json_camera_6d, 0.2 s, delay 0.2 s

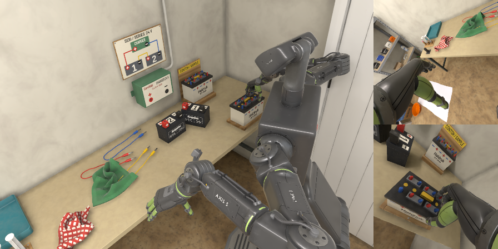R 387 -161 1592, 11 78 61, -66 -40 63, 41, tips 15 9 125, 15 86 125, 6 43 69, -10 41 60, -21 39 55. L -47 272 859, 11 79 61, 99 -1 -16, 96, tips 15 12 123, 21 -106 124, 4 -106 125, -13 -107 122, -28 -104 102. Base. Camera 1040, -10 -78 -61
{"right": {"position": [0.387, -0.161, 1.592], "rotation": [-0.743, 0.472, -0.475, -0.661, -0.403, 0.632], "gripper": 0.041, "thumb": [0.015, 0.009, 0.125], "index": [0.015, 0.086, 0.125], "middle": [0.006, 0.043, 0.069], "ring": [-0.010, 0.041, 0.060], "little": [-0.021, 0.039, 0.055]}, "left": {"position": [-0.047, 0.272, 0.859], "rotation": [0.122, -0.615, 0.779, 0.987, -0.010, -0.163], "gripper": 0.096, "thumb": [0.015, 0.012, 0.123], "index": [0.021, -0.106, 0.124], "middle": [0.004, -0.106, 0.125], "ring": [-0.013, -0.107, 0.122], "little": [-0.028, -0.104, 0.102]}, "base": [0.000, 0.000, 0.000]}

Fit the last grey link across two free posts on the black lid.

{"right": {"position": [0.388, -0.197, 1.564], "rotation": [-0.743, 0.472, -0.475, -0.661, -0.404, 0.632], "gripper": 0.051, "thumb": [0.015, 0.002, 0.124], "index": [0.015, 0.092, 0.125], "middle": [0.006, 0.044, 0.073], "ring": [-0.010, 0.040, 0.066], "little": [-0.021, 0.039, 0.057]}, "left": {"position": [-0.047, 0.272, 0.859], "rotation": [0.122, -0.614, 0.779, 0.986, -0.011, -0.163], "gripper": 0.096, "thumb": [0.015, 0.012, 0.123], "index": [0.021, -0.106, 0.124], "middle": [0.004, -0.106, 0.125], "ring": [-0.013, -0.107, 0.122], "little": [-0.028, -0.104, 0.102]}, "base": [0.000, 0.000, 0.000]}
